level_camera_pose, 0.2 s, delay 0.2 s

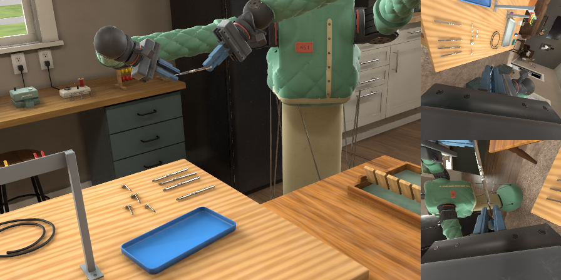R -125 305 1347, 74 55 38, -24 74 -62, 13. L -20 268 1277, -70 57 -43, -50 -82 -27, 5. Camera 1402, -2 36 93, 100 6 0
R469576587574555538476574438013 L495567569430557457450418473005

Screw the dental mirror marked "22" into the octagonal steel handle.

R467575586 L495567569430557457450418473000
